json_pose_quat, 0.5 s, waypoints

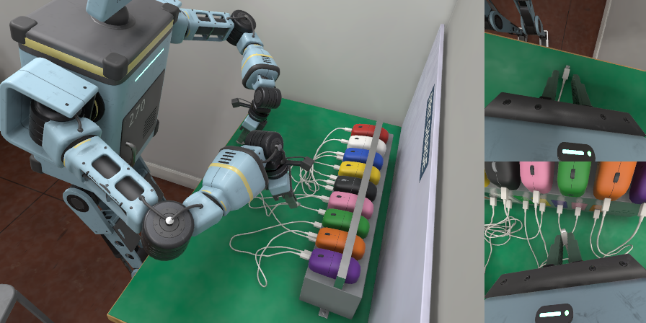R 536 -85 144, 42 8 -91, 20 -98 1, 11. L 311 279 36, -39 7 -92, 15 99 1, 26. Base. Camera 555 -798 917, -16 72 -67, 97 24 3
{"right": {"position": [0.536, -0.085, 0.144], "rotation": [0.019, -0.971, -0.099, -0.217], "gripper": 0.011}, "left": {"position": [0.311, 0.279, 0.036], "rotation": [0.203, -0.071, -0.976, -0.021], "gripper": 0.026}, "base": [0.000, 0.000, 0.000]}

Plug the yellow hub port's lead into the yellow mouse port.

{"right": {"position": [0.576, -0.087, 0.138], "rotation": [-0.017, -0.974, 0.058, -0.219], "gripper": 0.000}, "left": {"position": [0.311, 0.279, 0.037]}}
